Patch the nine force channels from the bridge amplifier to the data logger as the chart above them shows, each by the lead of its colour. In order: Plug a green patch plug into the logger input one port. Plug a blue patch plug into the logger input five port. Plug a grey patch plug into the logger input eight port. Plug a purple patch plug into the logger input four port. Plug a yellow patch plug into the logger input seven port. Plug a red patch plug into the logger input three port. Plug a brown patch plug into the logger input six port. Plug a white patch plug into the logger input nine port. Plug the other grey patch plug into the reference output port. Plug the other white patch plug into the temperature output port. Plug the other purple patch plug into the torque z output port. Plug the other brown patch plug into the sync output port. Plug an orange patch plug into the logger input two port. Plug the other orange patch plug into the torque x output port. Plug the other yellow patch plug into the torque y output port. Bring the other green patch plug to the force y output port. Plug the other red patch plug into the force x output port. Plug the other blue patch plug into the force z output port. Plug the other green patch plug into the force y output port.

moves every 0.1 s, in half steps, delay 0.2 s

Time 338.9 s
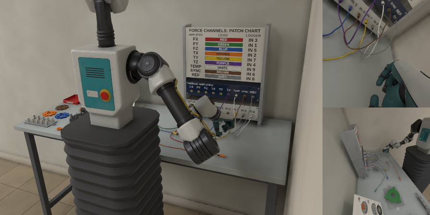C521 R570659561520598497568489573010t517529606i517564608m506544574r490540566l478539560e532618465

R482544478488466505500
R482550480492478505500
R484550483496488502500
R487542491
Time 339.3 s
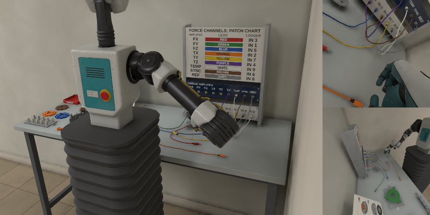C521 R567667556519598492548498588010t517529606i517564608m506544574r490540566l478539560e545600460

R492530497
R496516502
hold
hold
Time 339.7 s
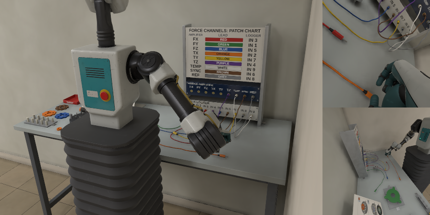C521 R565675553519598492543500590010t517529606i517564608m506544574r490540566l478539560e533610458

hold
hold
hold
R498498504
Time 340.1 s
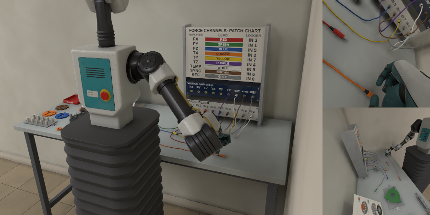C521 R565676553518598492543500590010t517529606i517564608m506544574r490540566l478539560e532611458

R501498506
hold
hold
hold
R496512504498498500500
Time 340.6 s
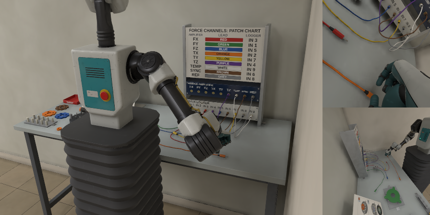C521 R565676553518598492543500590010t517529606i517564608m506544574r490540566l478539560e531612458

R495524507
R495534507
R496532504
R498526502
